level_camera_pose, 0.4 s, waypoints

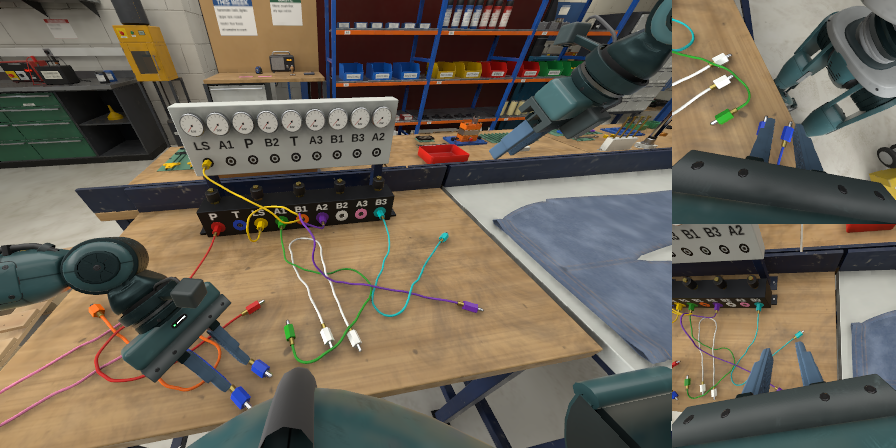R 305 148 394, -20 85 49, 92 -1 39, 32. L -152 367 119, 55 79 -28, -46 1 -89, 26. Base. Camera 449, 0 63 77, 100 0 0
R576537349480585549592499539032 L462592280555579472454501411026 B500500500

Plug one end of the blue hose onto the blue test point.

L462599275551579465443501418026
